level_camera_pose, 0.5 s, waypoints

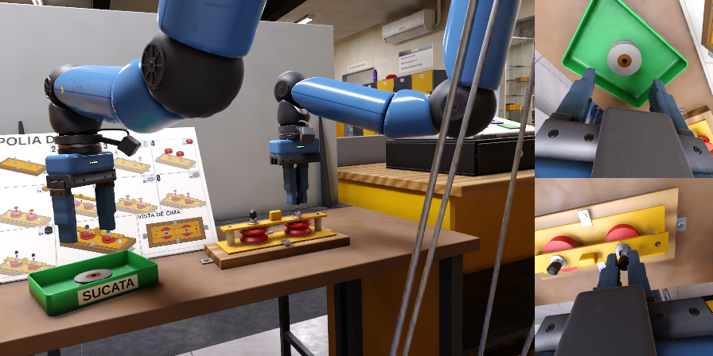R 55 141 817, 0 100 1, 92 0 40, 14. L -298 142 625, 0 100 0, 37 0 93, 70. Base. Camera 245, -1 12 99, 100 5 0
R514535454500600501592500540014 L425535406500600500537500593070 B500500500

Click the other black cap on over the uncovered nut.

R514540454500600500592500540000 L425536406500600500537500593070
